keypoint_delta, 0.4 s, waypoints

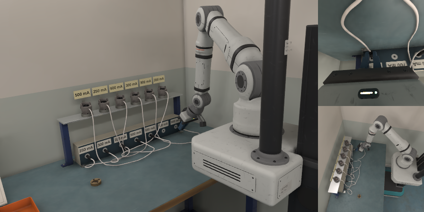R 92 500 1392, -40 77 50, -78 0 -62, 10. Camera 545, -1 26 96, 100 6 0

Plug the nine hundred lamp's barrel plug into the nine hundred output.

R498500501492500495507501508
